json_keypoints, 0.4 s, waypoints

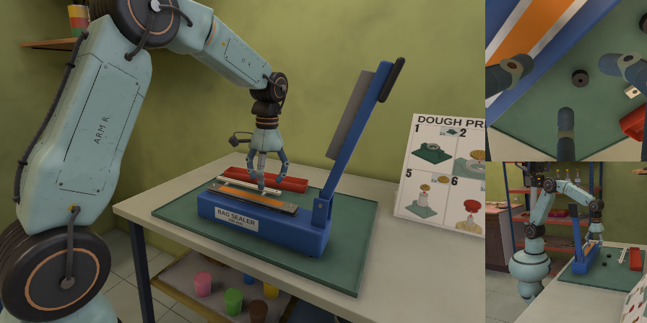R 412 -254 137, 0 0 -100, 99 -10 0, 65, tips 0 -41 147, 35 20 146, -35 20 147. Base. Camera -266 -315 423, 93 17 -33, 18 -98 1
{"arm": {"points": [412.4, -254.1, 256.6, 369.6, -249.7, 136.7, 454.5, -258.4, 136.5], "thumb": [0.0, -40.7, 146.5], "index": [35.5, 20.3, 146.3], "middle": [-35.2, 20.1, 146.8]}, "base": [0.0, 0.0, 0.000]}

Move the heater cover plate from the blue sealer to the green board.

{"arm": {"points": [380.7, -223.1, 251.3, 340.5, -209.3, 131.3, 421.1, -237.4, 131.4], "thumb": [0.0, -40.8, 146.5], "index": [35.6, 20.2, 146.2], "middle": [-35.3, 20.2, 146.7]}, "base": [-0.4, 0.4, 0.000]}
